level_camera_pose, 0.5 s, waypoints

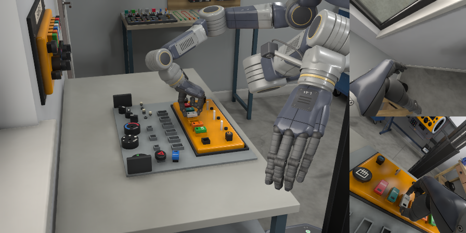R 54 616 1267, 0 100 0, 98 0 21, 19, tips 16 23 124, 16 68 125, 6 45 63, -10 42 56, -22 42 51. L 192 391 598, 0 100 0, 58 0 82, 96, tips 15 12 123, 21 -106 124, 4 -106 125, -13 -107 122, -28 -104 102. Base. Camera 673, 0 45 90, 100 1 0
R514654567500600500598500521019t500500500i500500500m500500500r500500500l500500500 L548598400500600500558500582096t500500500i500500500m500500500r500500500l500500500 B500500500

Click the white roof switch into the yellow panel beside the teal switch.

R514660567501600500598499521003t502531490i504470489m500499500r500499501l501499501
